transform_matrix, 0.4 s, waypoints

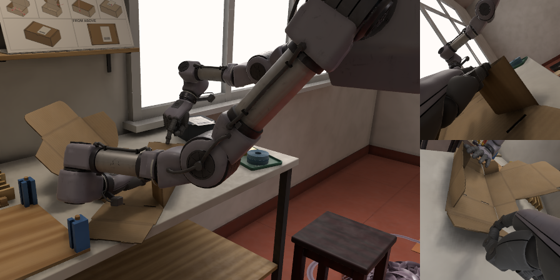R 625 -285 46, 1 8 -100, 20 98 9, 0, tips 32 78 94, 27 111 121, 5 40 64, -11 37 58, -27 37 54. L 504 95 8, -12 -56 -82, 3 83 -56, 29, tips 54 -104 75, 30 -143 97, 5 -153 102, -20 -145 98, -44 -122 86. Base. Camera -42 866 472, 40 -86 -31, -90 -43 3
right matrix: -0.979 0.203 0.012 0.625 0.203 0.975 0.084 -0.285 0.006 0.085 -0.996 0.046; gripper: 0.000; thumb: 0.032 0.078 0.094; index: 0.027 0.111 0.121; middle: 0.005 0.040 0.064; ring: -0.011 0.037 0.058; little: -0.027 0.037 0.054
left matrix: -0.993 0.034 -0.116 0.504 0.093 0.826 -0.555 0.095 0.077 -0.562 -0.823 0.008; gripper: 0.029; thumb: 0.054 -0.104 0.075; index: 0.030 -0.143 0.097; middle: 0.005 -0.153 0.102; ring: -0.020 -0.145 0.098; little: -0.044 -0.122 0.086
base: 0.000 0.000 0.000

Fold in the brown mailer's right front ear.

right matrix: -0.985 0.172 0.013 0.627 0.172 0.982 0.075 -0.257 0.000 0.076 -0.997 0.039; thumb: 0.033 0.078 0.095; index: 0.026 0.111 0.121; ring: -0.011 0.038 0.059
left matrix: -0.994 0.033 -0.106 0.501 0.086 0.834 -0.544 0.093 0.070 -0.550 -0.832 -0.002; gripper: 0.030; thumb: 0.057 -0.103 0.075; little: -0.044 -0.123 0.085
